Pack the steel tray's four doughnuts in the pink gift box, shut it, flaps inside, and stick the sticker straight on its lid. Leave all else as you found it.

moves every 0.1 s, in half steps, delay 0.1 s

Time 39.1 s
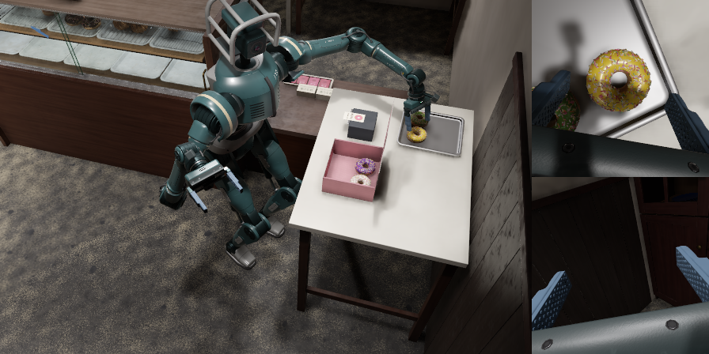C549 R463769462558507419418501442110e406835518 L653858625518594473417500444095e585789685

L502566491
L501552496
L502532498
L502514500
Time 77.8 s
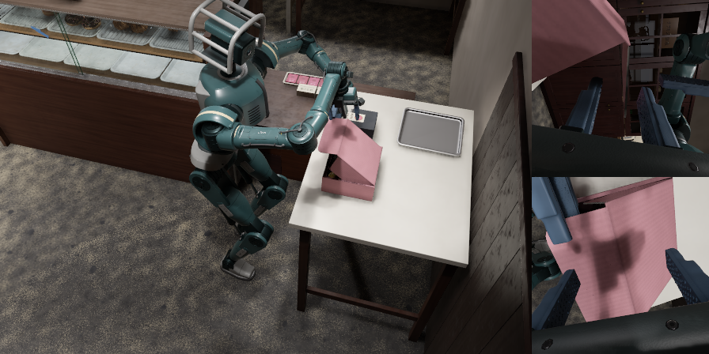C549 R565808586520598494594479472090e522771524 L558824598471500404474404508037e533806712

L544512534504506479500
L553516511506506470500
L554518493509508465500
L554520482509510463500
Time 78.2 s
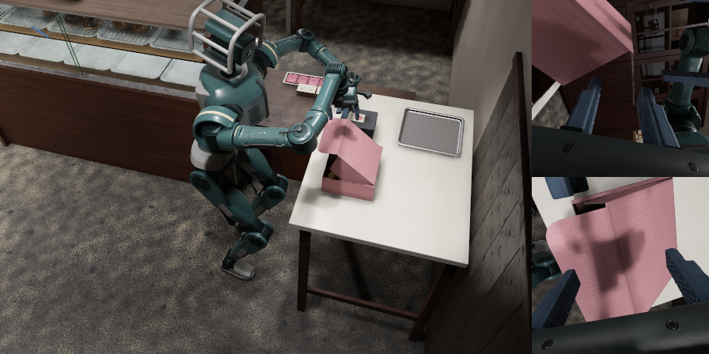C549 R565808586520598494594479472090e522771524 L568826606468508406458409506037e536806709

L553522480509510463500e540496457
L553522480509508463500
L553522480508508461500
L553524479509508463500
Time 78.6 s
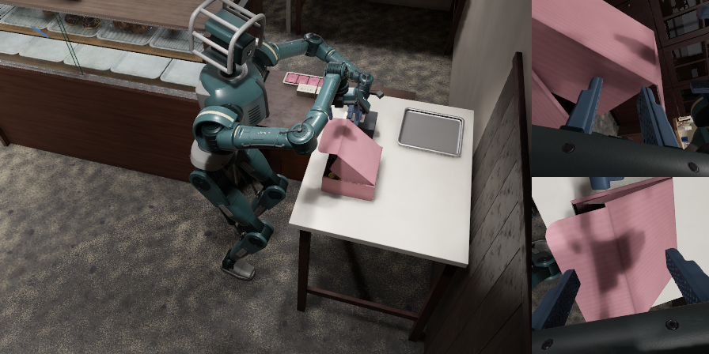C549 R565808586520598494594479472090e522771524 L577830602465522409439421505037e542805702

L553524479507508464462
L551526479509508463500
L551526479509508463500
L550528477509508463500
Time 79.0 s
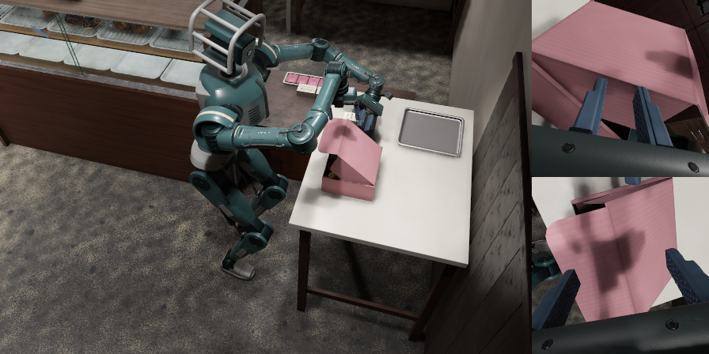C549 R565808586520598494594479472090e522771524 L588835598467536413420440505024e548805693

L550528477509508463500
L550528477509508463500
L552528477507508464500
L552530475508508461500
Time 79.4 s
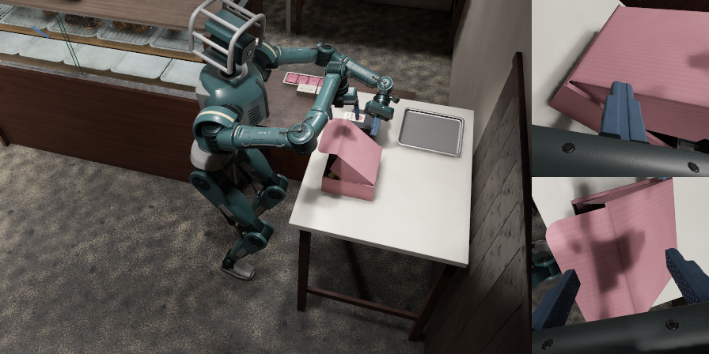C549 R565808586520598494594479472090e522771524 L599841594473549417408462508000e553804682

L550530475508508461500
L550530475509508463500
L547536472507508466500
L534548466505506474500
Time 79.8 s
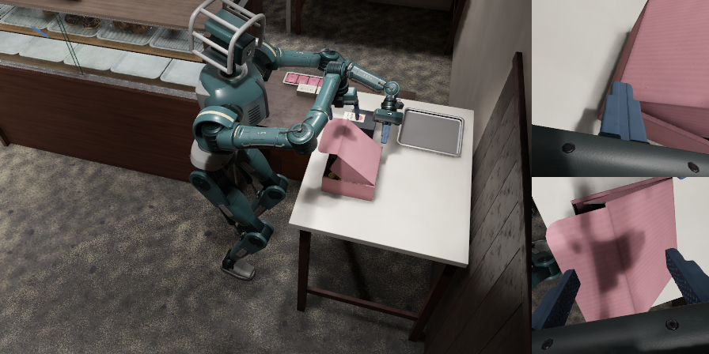C549 R565808586520598494594479472090e522771524 L610847589482560422402488513000e557804671

L517556464503504485500
L504548471503500493500
L500532480
L498516492
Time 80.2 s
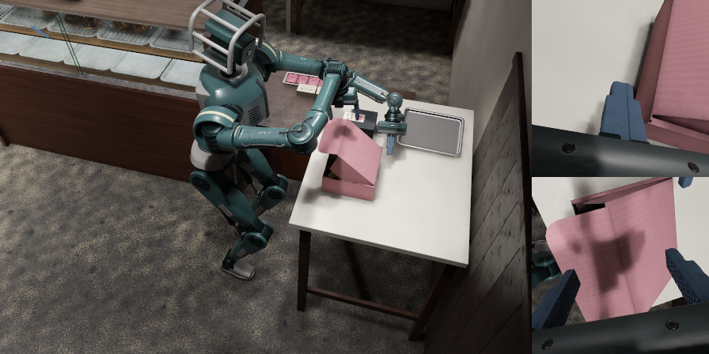C549 R565808586520598494594479472090e522771524 L614857582487564424401500516000e557807660

L500506498
hold
hold
R500508500 L496500501
R500518502 L493500504
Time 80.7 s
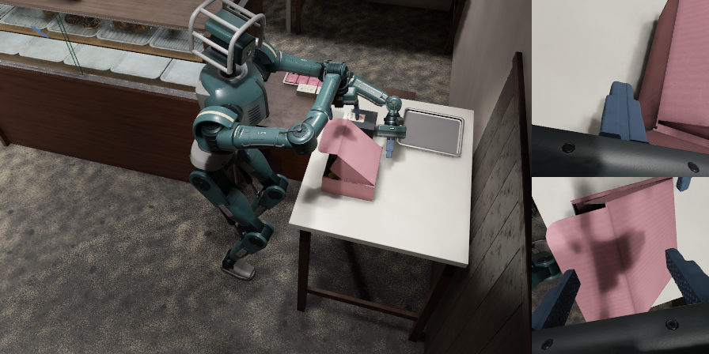C549 R565808586520598494594479472090e522771524 L614859581488564424401500516000e557808659

R498528502 L488500509
R498534502500498500500 L486500511
R500532502 L488500509
R500530502 L491500506500498500500
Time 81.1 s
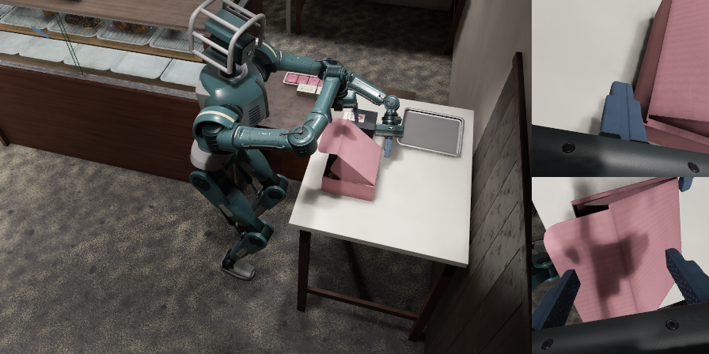C549 R565813586520598494594479472090e523773523 L612860582488565425401500516000e556809663

R500534502
R500542500
R502542500
R505538497
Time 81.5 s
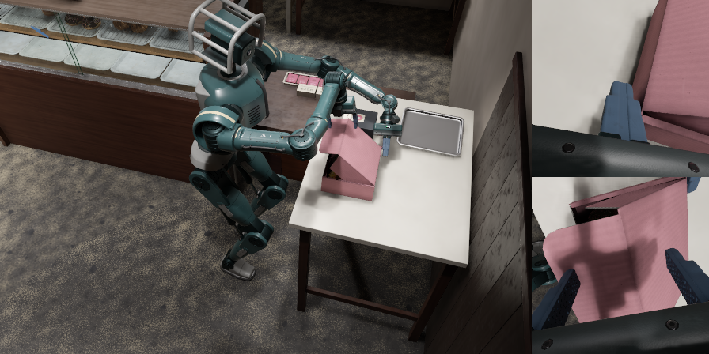C549 R565821587520598494594479472090e523777523 L611860583489565424401500515000e556809666

R508534498
R509530496
R509528496
R509528496500500500493
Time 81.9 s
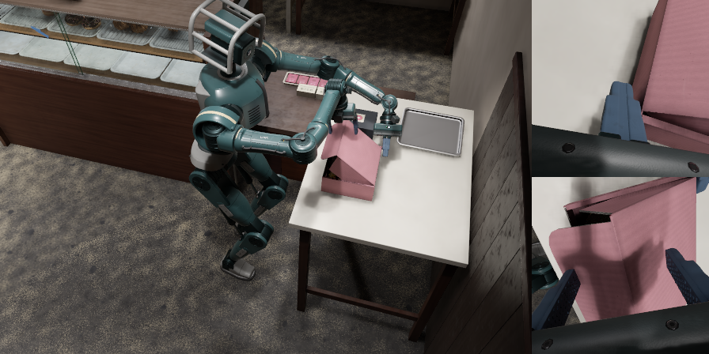C549 R566828586520598494594479472090e523781522 L611860583489565424401500515000e556809666

R507526496
R507522496500498498487
R510520498
R508520498500500498490
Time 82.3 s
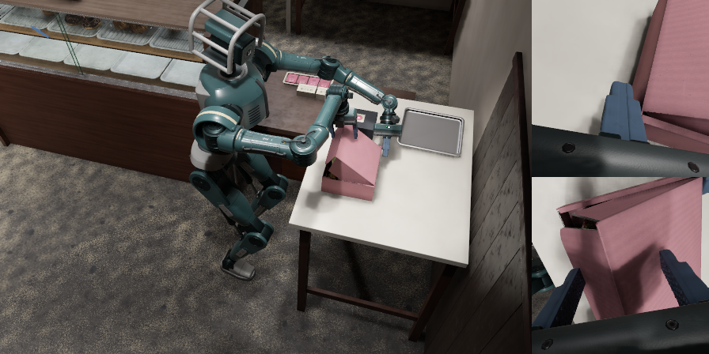C549 R568833586520598494594479472075e523784522 L611860583489565424401500515000e556809666

R500528500499500496500
R490534502498500492497
R489534504496500493500
R491532504497500497497
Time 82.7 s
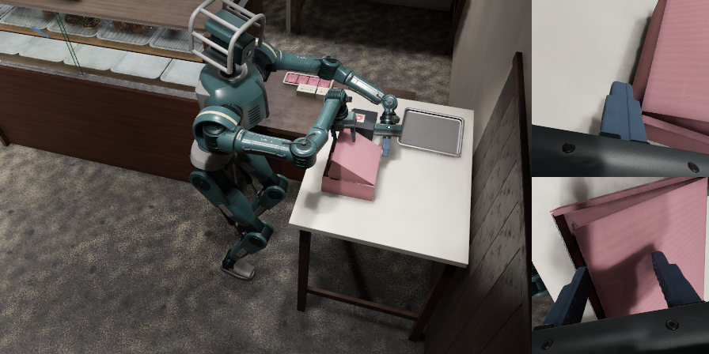C549 R568838586523597494593476473064e523786522 L611860583489565424401500515000e556809666

R493528504
R491526504
R487520505503500505500
R483516506505500513515
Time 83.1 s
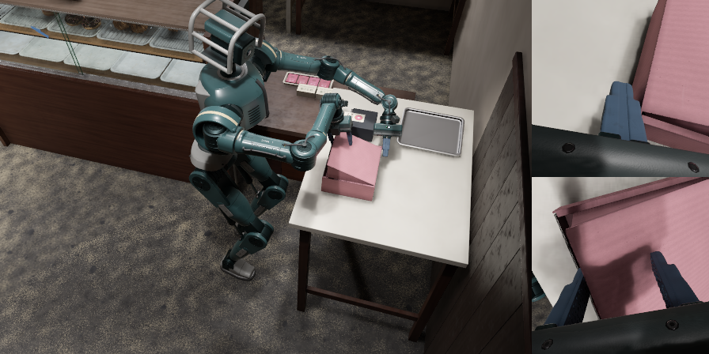C549 R566844586525596492593474473061e523789522 L611860583489565424401500515000e556809666

R481514506506500517500
R483516506506500517521
R487520505504500511500
R492524502 L500498500
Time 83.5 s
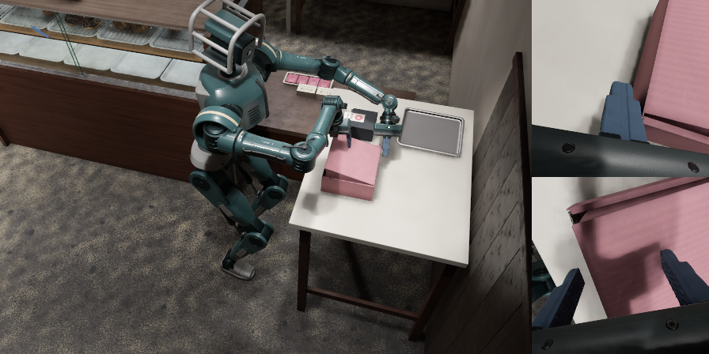C549 R562847587516599495595484472085e523791522 L611860583489565424401500515000e556809666

R496526501 L503486503
R498526500 L506470507
R500522500 L507446515e506466519
R500518500 L505432523502500498500
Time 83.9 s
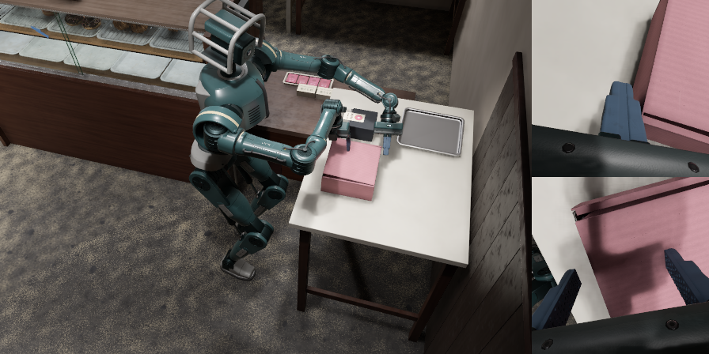C549 R561852588514599496595486472088e523794522 L611857583489565424401500515000e556807667

L489444545511498485500
R500502500 L466468562519496475500
R500488500 L452486574522494471500
R500470498500500500460 L446492575522494471500
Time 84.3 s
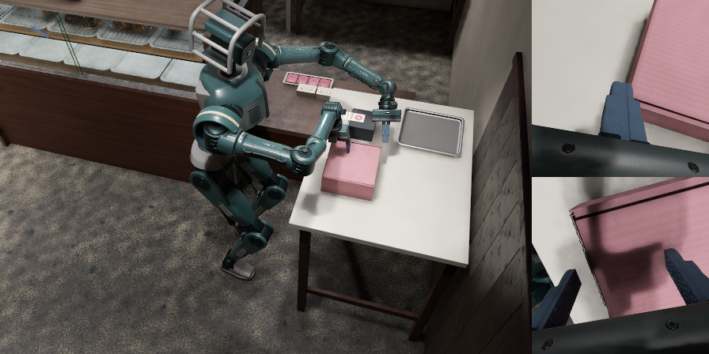C549 R561854588514599496595486472088e523795522 L609846592496571429401508513000e555798681

R502448491502500500460 L446496573524494470500
R506436480506502501460 L446498573524494470540
R515450448514506499460 L446500573524494470540
R525472417524510497460 L448502572524494470540
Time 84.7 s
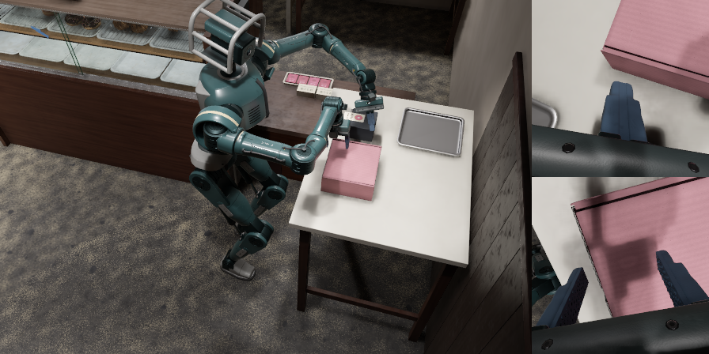C549 R562845586514599498595486471068e522791519 L598845608517580443405528511000e546790700

R530488400528512496460 L448506572526494470540
R531492397530512496460 L448508572526494470537
R530492400530510498460 L451508576524494470500
R532492399530510498500 L451510576524494470500
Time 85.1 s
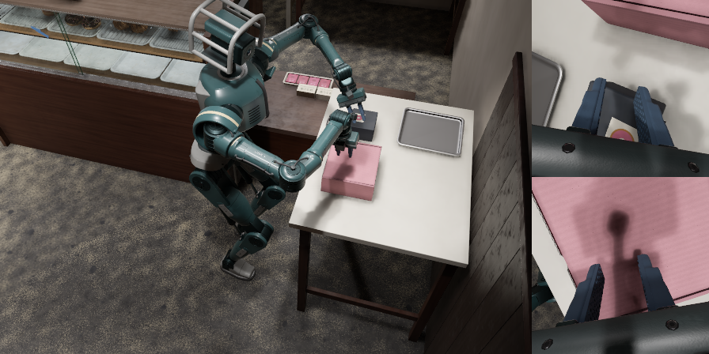C549 R567841567516597516592490462032e512793500 L587846623537584459412546514035e535787713

R532492401528512496500 L450510574526494470500
R529492406526512497500 L452510570525494472500
R521494426522508497500 L465506555518494478500
R516496450514504497500 L477504538513496485500
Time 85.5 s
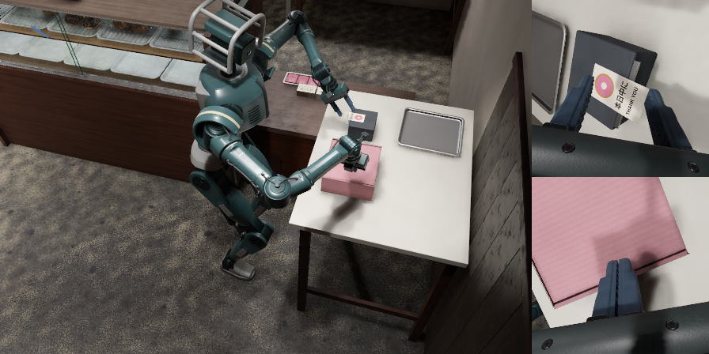C549 R574839547520592534589498454000e500797488 L576847638556579476423560520054e523788722

R509498476506502499500 L490502519507498492500
R503498493502502500500
hold
hold
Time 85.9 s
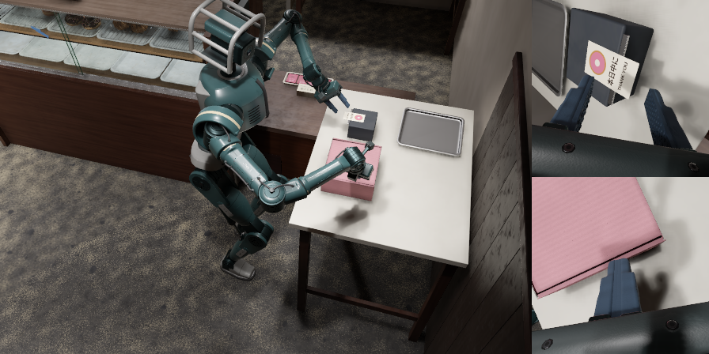C549 R576838540522589540587500452000e497798486 L573848643562577481427564522054e519789724

hold
hold
L508510500
L518522500
L526532497
